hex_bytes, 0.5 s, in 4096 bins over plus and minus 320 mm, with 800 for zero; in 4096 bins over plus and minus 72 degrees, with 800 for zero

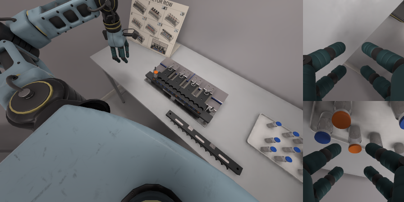R 718 463 26, 11 88 46, -97 0 23, 30, tips 18 -23 131, 19 23 131, -19 23 131, -19 -23 131. L -142 355 414, 0 100 0, -7 0 -100, 20, tips 19 18 131, 19 -18 131, -19 -18 131, -19 18 131. Base. Camera 551, 0 90 44, 100 0 0

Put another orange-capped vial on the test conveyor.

7BF8078B4800800800BB4800800800800800800800800800800800800800800800800800800D2D800800800800800800800800800800800800800800800
